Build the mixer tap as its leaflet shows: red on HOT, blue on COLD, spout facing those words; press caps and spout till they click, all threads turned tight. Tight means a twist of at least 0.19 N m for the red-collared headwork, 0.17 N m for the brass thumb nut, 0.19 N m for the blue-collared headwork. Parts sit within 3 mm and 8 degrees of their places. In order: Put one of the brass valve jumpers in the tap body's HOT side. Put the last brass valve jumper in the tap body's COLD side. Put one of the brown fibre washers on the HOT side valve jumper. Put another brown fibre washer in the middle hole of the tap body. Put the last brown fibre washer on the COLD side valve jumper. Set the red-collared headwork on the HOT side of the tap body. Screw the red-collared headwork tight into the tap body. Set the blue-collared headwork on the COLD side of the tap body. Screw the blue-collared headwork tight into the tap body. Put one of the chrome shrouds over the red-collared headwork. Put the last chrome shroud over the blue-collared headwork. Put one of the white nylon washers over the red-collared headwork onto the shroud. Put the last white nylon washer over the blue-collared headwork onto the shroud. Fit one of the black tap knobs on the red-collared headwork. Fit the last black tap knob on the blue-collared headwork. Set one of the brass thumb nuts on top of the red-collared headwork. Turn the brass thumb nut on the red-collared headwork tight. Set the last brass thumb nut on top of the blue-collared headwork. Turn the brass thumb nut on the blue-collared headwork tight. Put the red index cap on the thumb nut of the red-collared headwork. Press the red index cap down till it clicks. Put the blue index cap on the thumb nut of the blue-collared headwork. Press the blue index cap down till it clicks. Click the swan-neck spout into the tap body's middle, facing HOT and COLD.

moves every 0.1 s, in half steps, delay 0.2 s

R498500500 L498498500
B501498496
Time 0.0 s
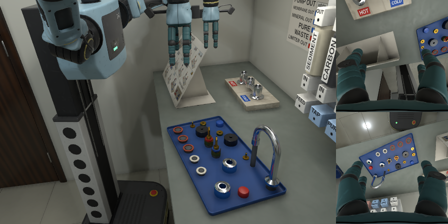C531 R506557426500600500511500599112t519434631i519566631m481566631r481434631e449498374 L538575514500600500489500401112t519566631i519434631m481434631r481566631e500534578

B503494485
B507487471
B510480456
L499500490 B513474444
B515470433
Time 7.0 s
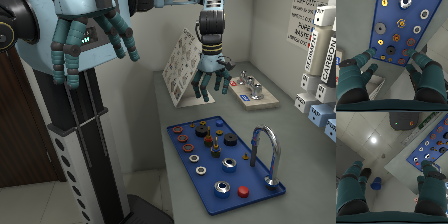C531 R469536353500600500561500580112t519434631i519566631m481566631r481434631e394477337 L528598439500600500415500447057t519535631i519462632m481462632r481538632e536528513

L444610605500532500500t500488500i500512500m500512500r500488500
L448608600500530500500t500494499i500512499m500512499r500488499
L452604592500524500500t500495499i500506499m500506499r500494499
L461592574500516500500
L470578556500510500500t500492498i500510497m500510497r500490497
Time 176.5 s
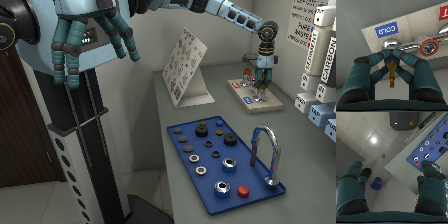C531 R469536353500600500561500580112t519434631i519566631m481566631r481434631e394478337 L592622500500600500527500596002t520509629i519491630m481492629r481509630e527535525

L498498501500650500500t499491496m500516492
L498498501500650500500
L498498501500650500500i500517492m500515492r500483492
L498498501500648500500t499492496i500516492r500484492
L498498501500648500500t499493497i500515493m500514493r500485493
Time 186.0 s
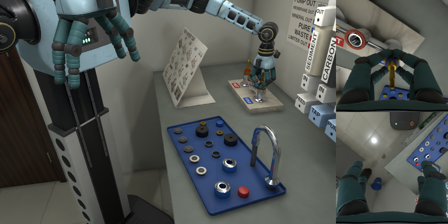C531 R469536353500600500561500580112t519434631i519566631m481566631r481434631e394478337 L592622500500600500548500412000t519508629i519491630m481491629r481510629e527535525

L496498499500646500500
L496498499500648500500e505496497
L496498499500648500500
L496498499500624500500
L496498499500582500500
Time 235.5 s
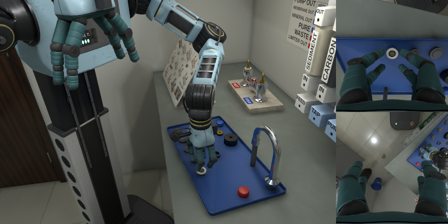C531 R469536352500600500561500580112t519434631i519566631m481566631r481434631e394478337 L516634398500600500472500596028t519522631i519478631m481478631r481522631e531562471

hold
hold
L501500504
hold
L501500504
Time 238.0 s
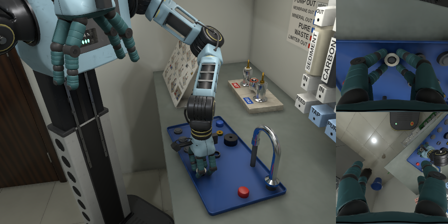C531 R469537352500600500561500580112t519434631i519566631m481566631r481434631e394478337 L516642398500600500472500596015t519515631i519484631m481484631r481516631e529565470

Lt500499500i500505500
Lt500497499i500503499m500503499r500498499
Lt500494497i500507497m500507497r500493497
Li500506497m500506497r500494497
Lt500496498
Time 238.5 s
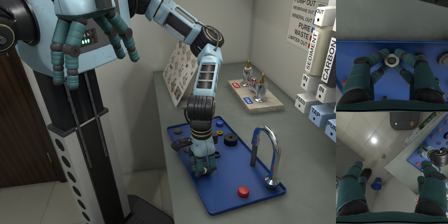C531 R469536352500600500561500580112t519434631i519566631m481566631r481434631e394478337 L516642398500600500472500596008t519512631i519487631m481487631r481513631e529565470

L500488506
L505470512500496500500
L522450533500488500500
L546434565500474500500
L571428596500460500500
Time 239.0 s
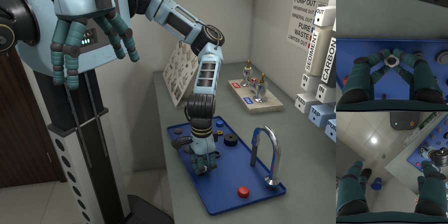C531 R469537352500600500561500580112t519434631i519566631m481566631r481434631e394478337 L517640399500600500471500596003t519509630i519489630m481489630r481511630e529564471

L588426618500450500500t499497499i500505498m500505498r500495498
L595430630500444500500t499496499i500506498m500506498r500494498
L599432637502442501500
L601436638502442501500
L603436638502442501500t500495498i500507497m500507497r500493497
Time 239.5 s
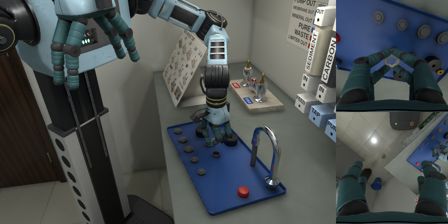C531 R469536353500600500561500580112t519434631i519566631m481566631r481434631e394478337 L531627418500600499446501584003t519509630i519490630m481489630r481510630e535556490

L603440638502444501500
L602440640502444501500
L602444640502444501500
L604446641502444499500
L604448641501446498500
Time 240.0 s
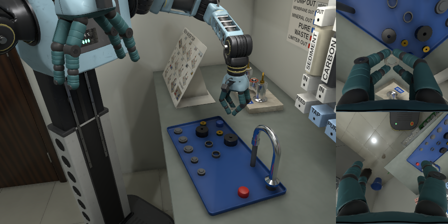C531 R469536353500600500561500580112t519434631i519566631m481566631r481434631e394478337 L551615445499600500418500557002t519508630i519490630m481490630r481510630e532542515

L604450641501446498500
L602454642501448498500
L602458642500448500500
L602464640502452499500i500506497m500506498r500494498
L601472638502458501500t499497499i500505498m500505499r500495499
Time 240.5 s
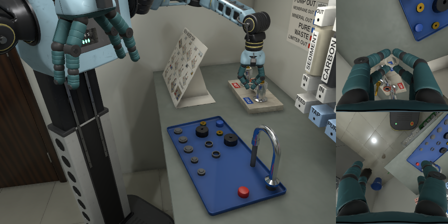C531 R469536353500600500561500580112t519434631i519566631m481566631r481434631e394478337 L572605473500600499403500524002t520508630i519490630m481490630r481510630e525530528

L589486622502466499500t499496498i500506497m500506498r500494498
L570506598t499495498i500508497m500507497r500493497
L548518567501488498500
L525516538
hold
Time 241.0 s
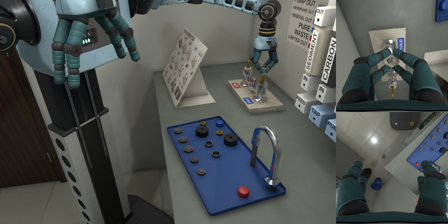C531 R469536353500600500561500580112t519434631i519566631m481566631r481434631e394478337 L590602497499600499400499499002t519508630i519489630m481489630r481510630e523528530

L499502504502500499500t499496499i500506498m500505498r500495498
Lt499497499i500504498m500504498r500497498
hold
Lm500504499r500496499
hold
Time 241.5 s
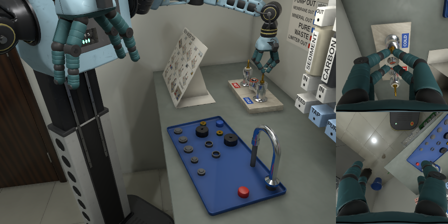C531 R469536353500600500561500580112t519434631i519566631m481566631r481434631e394478337 L592604500500600500400500498003t519509630i519489630m481489630r481510630e524529529

hold
L497498497
L495496496
hold
hold
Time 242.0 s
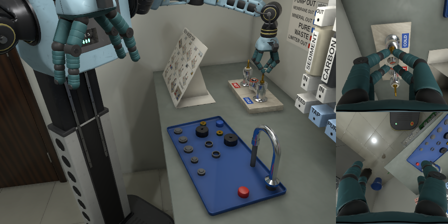C531 R469536353500600500561500580112t519434631i519566631m481566631r481434631e394478337 L592604500500600500400500498003t519508630i519489630m481489630r481510630e524529529

hold
hold
L496520499
L496540499
L496554499
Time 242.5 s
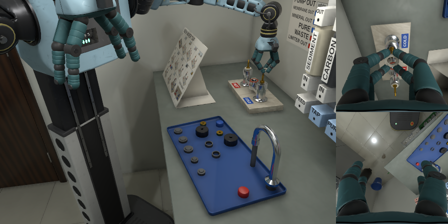C531 R469536353500600500561500580112t519434631i519566631m481566631r481434631e394478337 L592604500500600500400500498003t519508630i519489630m481489630r481510630e524529529

L496552499
L496544499
L496536499
L496526501
L496520501
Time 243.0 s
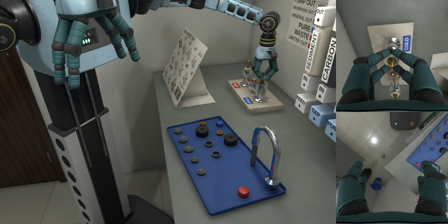C531 R469536353500600500561500580112t519434631i519566631m481566631r481434631e394478337 L592613500500600500400500498003t519508630i519489630m481489630r481510630e525532527

L498510499
L498504499
Li500506498m500506498r500495498
Lt500496498i500507497m500507497r500494497
Lt500495498i500508497m500508497r500493497
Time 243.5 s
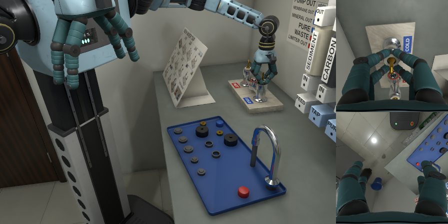C531 R469536353500600500561500580112t519434631i519566631m481566631r481434631e394478337 L592616500500600500400500498003t519508630i519489630m481489630r481510630e526533527

hold
Lm500507497
Lt499500500i500503499m500503499r500498499
Lt499508500i500495500m500495500r500506500
Lt499513501i500489501m500489501r500512501
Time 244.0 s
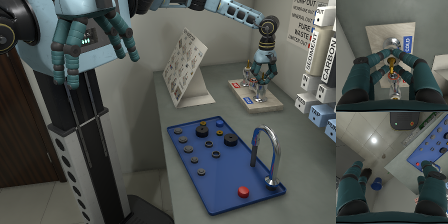C531 R469536353500600500561500580112t519434631i519566631m481566631r481434631e394478337 L592616500500600500400500498002t519508630i519489630m481489630r481510630e526533527

Lt499513501i500489501m500489501r500512501
Lt500511501i500489501m500489501r500511501
Lt500504501i500495501m500490502r500505501
hold
Lt500499500i500501500m500499500r500499500
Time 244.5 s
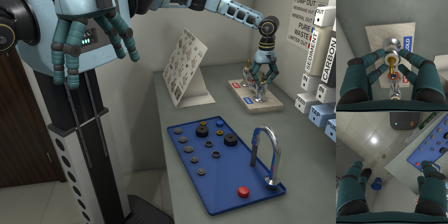C531 R469536353500600500561500580112t519434631i519566631m481566631r481434631e394478337 L592617500500600500400500498029t518523631i519478631m481480630r481522631e526533527

Li500501500m500502500r500499500
hold
Lm500502500
hold
hold
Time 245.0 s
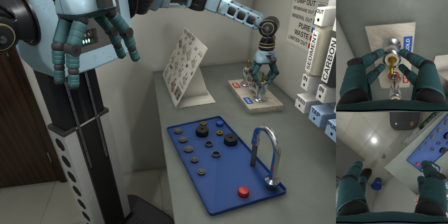C531 R469536353500600500561500580112t519434631i519566631m481566631r481434631e394478337 L592617500500600500400500498028t518522631i519478631m481477631r481522631e526533527

L494470498500502500500t500509500i500491500m500491500r500509500
L488440492500506500500
L463410475500522500500r500508500
L434404455498540499500t500503500
L403428432500558500500
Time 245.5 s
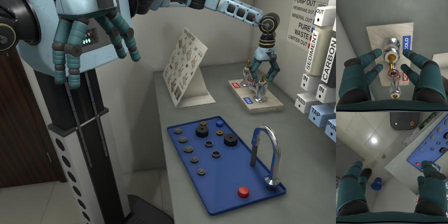C531 R469536353500600500561500580112t519434631i519566631m481566631r481434631e394478337 L591612499500600500400500500042t518530631i519471631m481471631r481529631e525532528

L380460417500572500500
L368498407499578502500
L363522404499582502500
L362542406499580504500
L364552406499578502500
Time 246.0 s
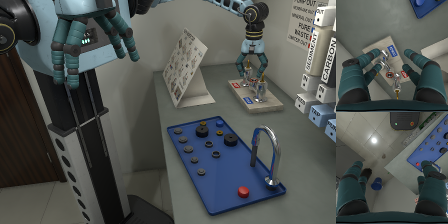C531 R469536353500600500561500580112t519434631i519566631m481566631r481434631e394478337 L572602485501600500408501540046t518531631i519469631m481469631r481531631e519523534

L365562409499576502500
L367568409498572501500
L371574410498568501500
L375578413498564501500
L382580417499556502500e536580446
